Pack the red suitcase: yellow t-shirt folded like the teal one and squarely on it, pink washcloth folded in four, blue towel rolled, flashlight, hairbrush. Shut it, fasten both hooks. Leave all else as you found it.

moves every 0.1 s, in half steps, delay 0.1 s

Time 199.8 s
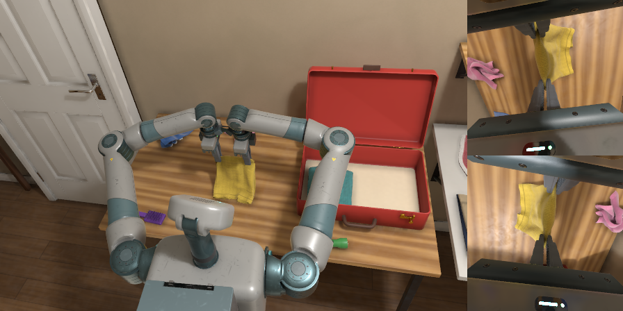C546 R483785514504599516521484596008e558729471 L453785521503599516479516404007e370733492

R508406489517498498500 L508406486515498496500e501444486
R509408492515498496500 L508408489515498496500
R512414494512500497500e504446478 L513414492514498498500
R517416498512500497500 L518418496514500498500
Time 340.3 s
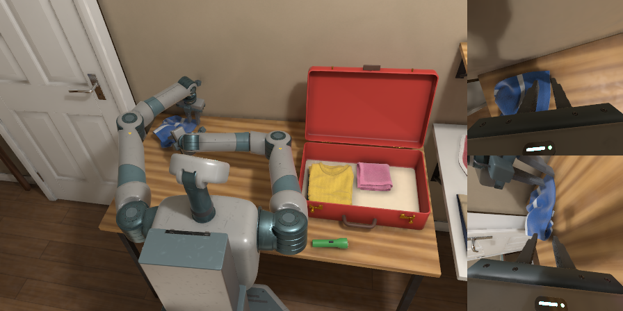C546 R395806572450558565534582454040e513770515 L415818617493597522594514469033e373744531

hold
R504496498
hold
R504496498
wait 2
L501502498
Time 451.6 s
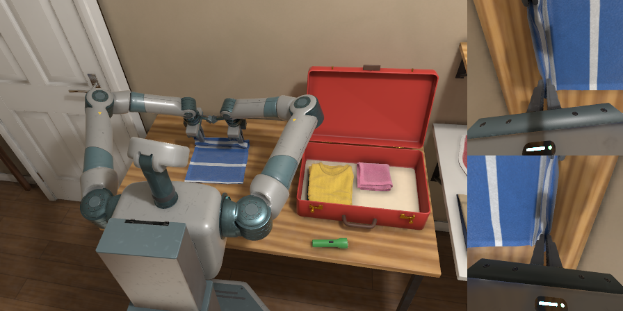C546 R473813572507594533516467593006e538724508 L428813579505595532484532407009e350717534

R498502486535498494500 L497500488538500493500
R500504487538500493500 L498506486536500495500
R501508486538500493490e500520503 L498508486538500493500
R499512484540500493500e498530506 L499512484539500495500
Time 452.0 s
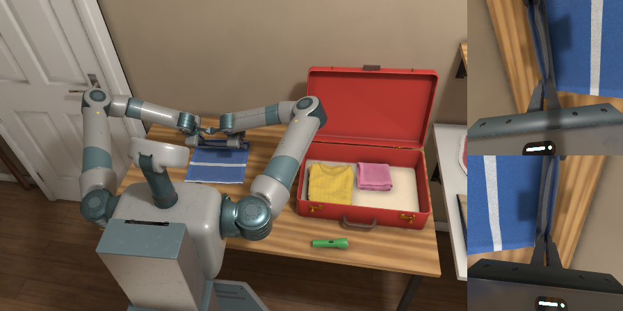C546 R473814570510585551514448584006e540725507 L428813577508586551486552416009e348716534

R498512483540500493500e490536510 L498512483540502493500
R498514483540500493500 L498514483542500494500
R498514483538500493500 L498514483539500495500
R498510489528500496500 L500508487529500495500
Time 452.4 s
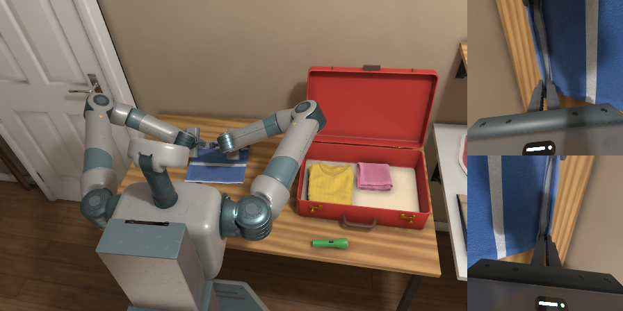C546 R472816568512571569512430570005e540730508 L427816575511572569488570429008e347722535

hold
hold
hold
hold
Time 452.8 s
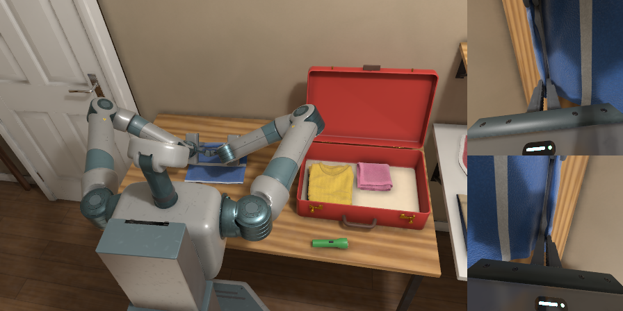C546 R472817567513564576511423563005e539735509 L428817573513565575489576436008e348728536

R499500492503500500500 L499502492503500500500
R498502486506500499500 L498502486506500499500
R498504483507500498500 L499504482508500499500
R496502485506500499510 L499502484
R498498489503500500504 L498498489503500500500
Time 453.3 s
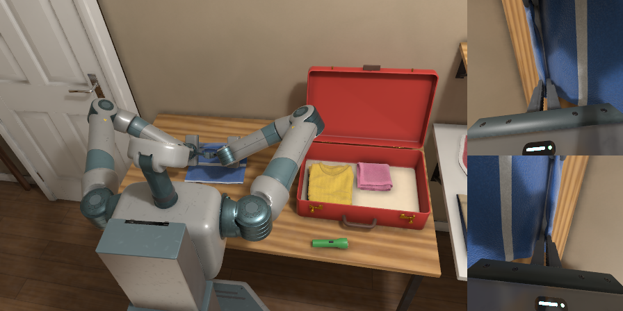C546 R472818565513563577511422562005e538737509 L427817572513563576489577438008e348730536

R499496492500500500500 L498494493500500500508
R499492494496500499500 L499492494497500500500
R499488494492500501511 L499488494493500502504
R500482493483500502500 L500482493485500504500e496462495
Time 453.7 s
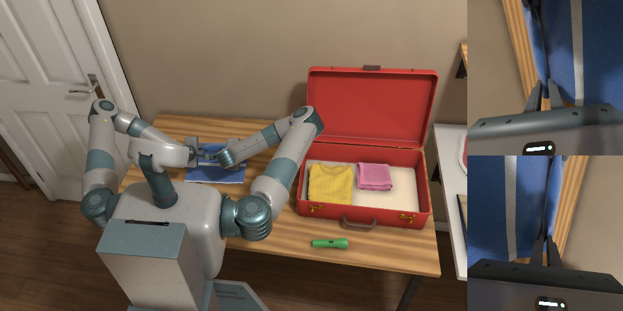C546 R472817564514562577510422561009e538737509 L427817570513563577489578438017e348730536

R500474490475500503504 L497474490474500505504e493442490
R500468487465500506500 L497470488465500506500
R497468488457500507500 L497466488457500507500
R499472492454502508500 L499470492455500506500
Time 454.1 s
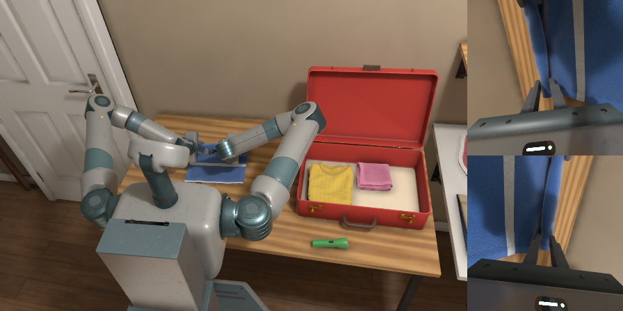C546 R472814563512571569511430571024e540731508 L427814569511572568487569429025e347722535

R498478496457500507504e503450490 L501476498455498506504
R498482503458500509500 L503482502458498506500
R500486507458500509500 L502486507458500506500
R500486513458502509500 L502488511458500506500
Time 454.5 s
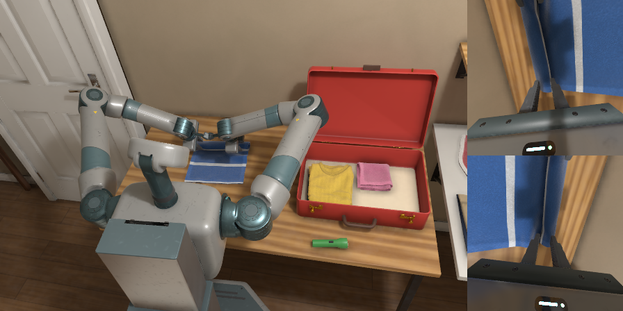C546 R472811562509587549514451586028e541722506 L427810569507587548485549414029e346713533

R501488516457500507504 L502488517458500506504
R501490521458500506500 L504490521458500506500
R502492524460500507500 L504494521460500507500e538520513
R502496517472500507500 L504496515471500505500e530516510
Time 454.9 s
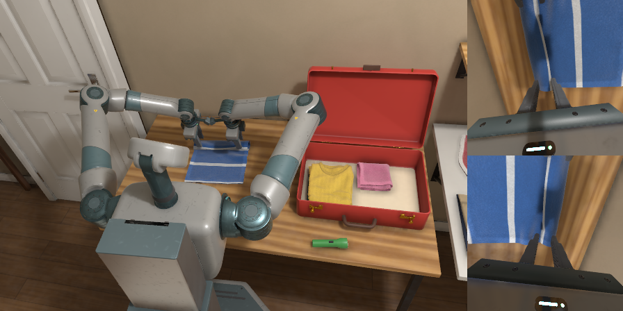C546 R472809565506596526516474595032e539720507 L427808572504597526484526405033e348712533

L502498507
hold
hold
hold
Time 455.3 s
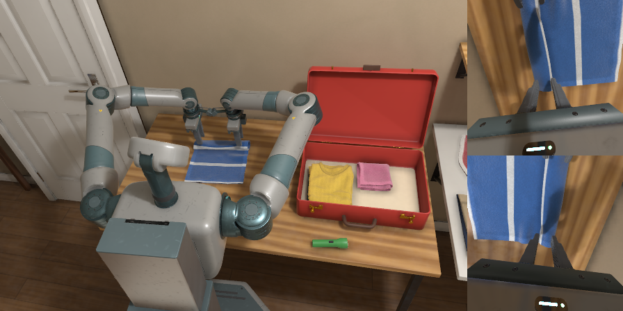C546 R472809568502599513517486598032e537722508 L428808574501599513483513402033e352713534

hold
R499500514486500502503 L502500514486500502500
R496502525472500504500 L505502526472500504503
R493504535461500505500 L506506535461500505500
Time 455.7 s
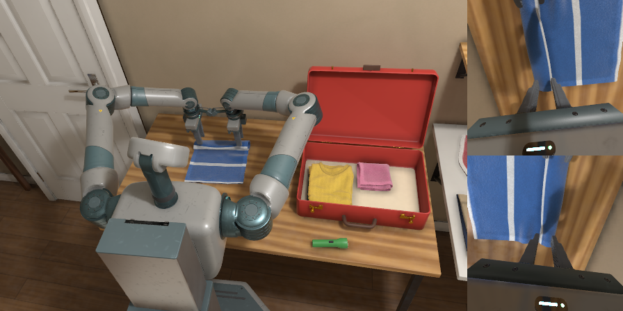C546 R472808568503599513517487598035e536722508 L428808574501599512483512402033e353714534

R492510534460500507500 L506510535461500505500
R493512530465500506500 L507512528465500506500
R494512521471500505504 L506512522469500504504
R496512515475500503500 L505514514474500505500
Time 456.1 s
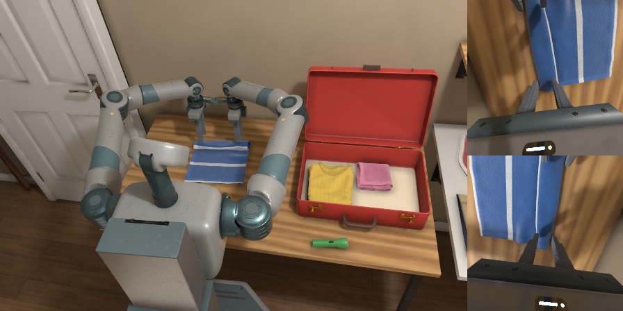C546 R472810574499599490517510598035e525729514 L429810581498599490483489402036e364723537

R498516509478500503500 L501516508479500504500
R499522504483500502500 L500522503485500504500
R498526499488500503500 L498524499488500503500
R498530496492500501500 L498530496490500503500
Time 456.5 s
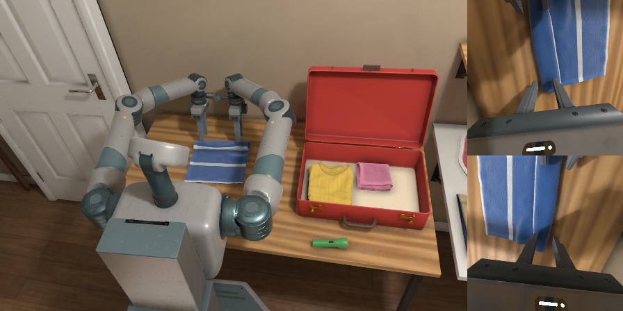C546 R471813576496597476516524596039e515735518 L429813583495597476484475404040e374730538

R499532494494500501500 L499530494493500502500
R501522496496500499500e475518506 L501524496e524526498
R501512496 L500512497e518512499
L500504497500500500500
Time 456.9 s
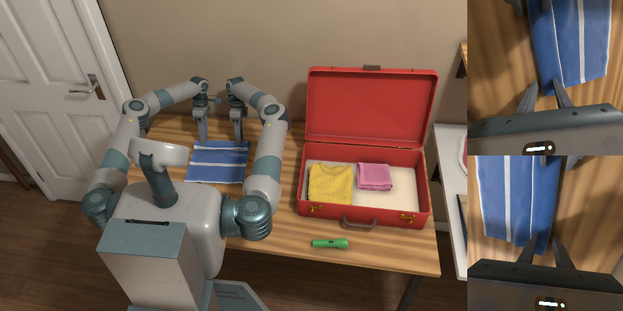C546 R471818576496596471516529594039e511740519 L429818583494596471484470406040e378736539

hold
L500498497
hold
hold
hold
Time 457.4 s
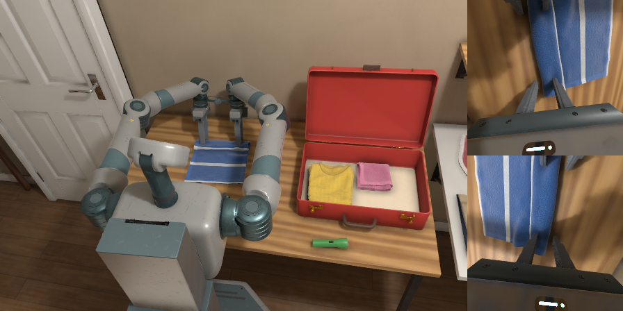C546 R471819576496596471516529594039e510739519 L429819583494595471484470406040e379736538

L498496496
hold
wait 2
R501500496
R499504494 L498504496
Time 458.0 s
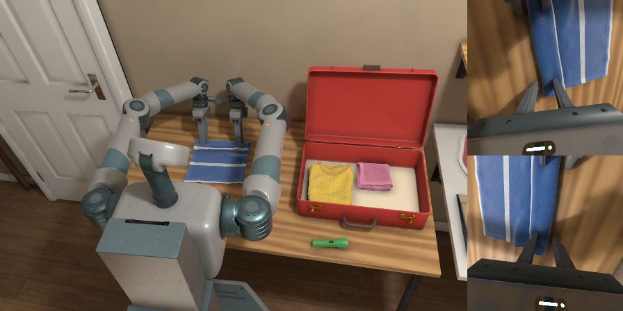C546 R471819576496596471516529594039e510739519 L429818583494595471484470406040e378735539

R499506494 L499508494
R499506494 L499514492
R499506494 L499516492
L498514493
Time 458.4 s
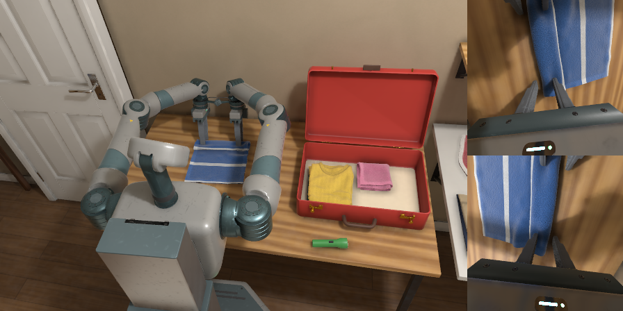C546 R471820576496596471516529594039e511740519 L429820582494595471484470406040e378736539

R501504496 L498512493
L498508496
L498506496
hold
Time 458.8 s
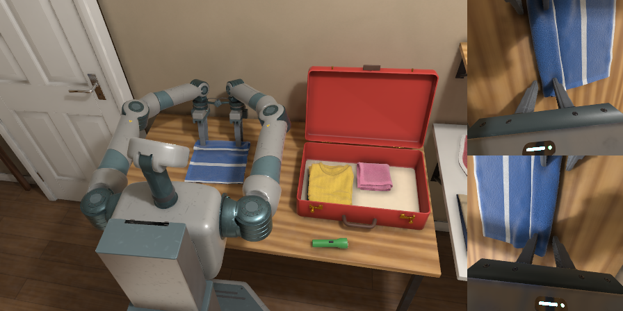C546 R471820575496596471516529594039e511740519 L429820582495596471484471406039e377736539

hold
R500500497502500501492 L498504496499500502492
R499500494 L498504493
R500500493502500501492 L497502490499500502489
R500500490 L497500488500500500500
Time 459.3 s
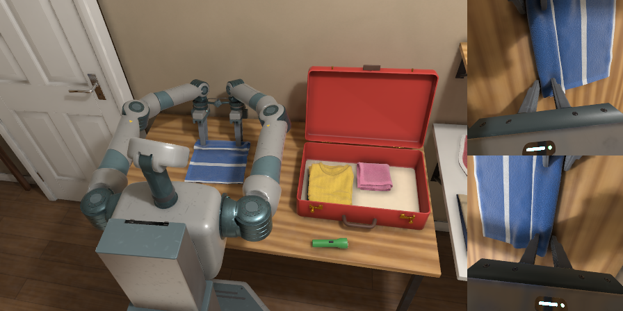C546 R471820575495596471516529594031e511740519 L429821582494596471484470406032e378737539

R500498490501500498492 L497500488500500500491
R498500489 L497500488
R498500489500500500493 L497502488500500500493
R498500489 L497502488
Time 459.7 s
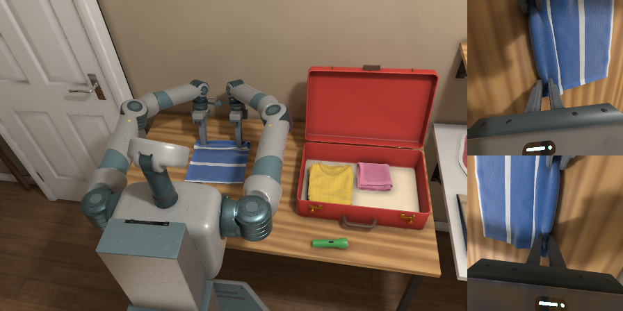C546 R471820574496596472516529594016e513739519 L429820580494596471484470406016e376736539

R500500487500500500495 L498502486500500500494
R500502487498500499495 L497500488500500500494
R500502487
hold
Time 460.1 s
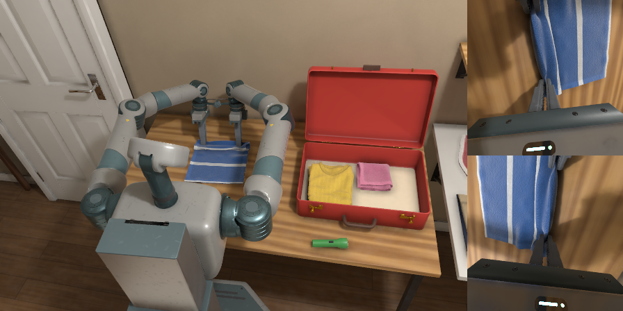C546 R470819573495596472516529594008e515739518 L429820579495596471484471406006e374735539

L496502495
R501500496500500500500 L498502496500500500490
hold
hold
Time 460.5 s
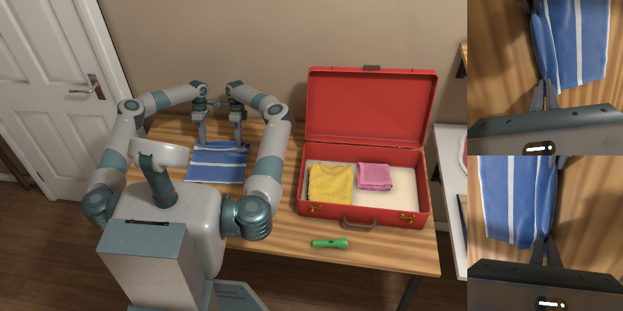C546 R470819572495596471516529594008e515739518 L429820579495596471484471406005e373735539

hold
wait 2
R502492497510500497500 L499492494508500499500
R502484494518500496500 L499482494520502497500
R503476492526500495500 L499474492528502496500
